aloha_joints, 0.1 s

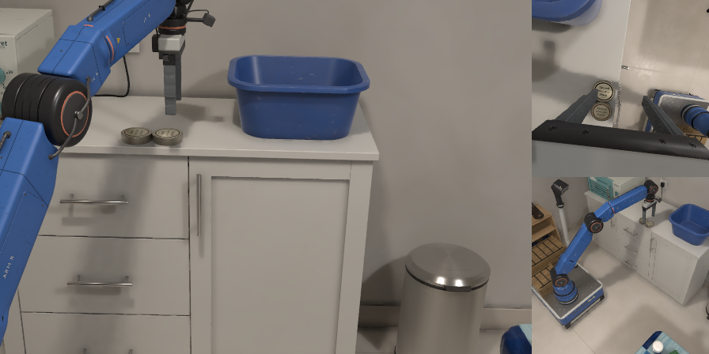R joints -68 36 40 0 104 69, 579 710 118, 0 0 -100, 0 -100 0, 104. Camera 774 -945 640, 2 92 -39, 100 0 3
[-1.195, 0.631, 0.701, -0.003, 1.811, 1.196, 0.81]

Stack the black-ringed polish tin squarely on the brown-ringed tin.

[-1.215, 0.753, 0.508, 0.001, 1.879, 1.216, 0.81]
